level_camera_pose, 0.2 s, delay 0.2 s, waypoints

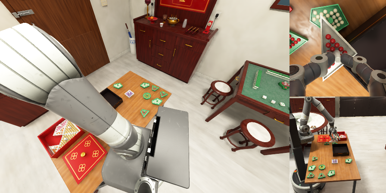R -390 668 351, -1 99 12, -19 -12 97, 7, tips 0 -16 175, 30 94 177, 0 14 177, -30 94 177. Base. Head -76 53. Camera 812, 0 80 60, 100 0 0
R403667338499599512481488597007t500500500i500500500m500500500r500500500 B500500500 E500500

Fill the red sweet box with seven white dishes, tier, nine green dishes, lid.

R362667321491599507420488559000t500511496m500483493
